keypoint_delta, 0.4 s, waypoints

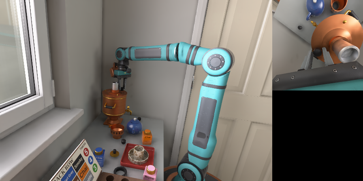R -71 318 1046, 0 100 0, -73 0 -69, 31. Camera 558, 2 30 95, 100 -8 0

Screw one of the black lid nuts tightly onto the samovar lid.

R500501499505501508493501495
